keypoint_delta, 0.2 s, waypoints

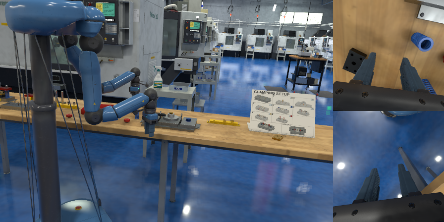R -70 541 1456, 0 100 0, -55 0 84, 38. L -210 494 1991, 2 100 1, -20 2 -98, 50. Base. Camera 600, 1 27 96, 100 -5 0

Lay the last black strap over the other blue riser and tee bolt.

R500500500 L454501530506502506506498506 B500500500
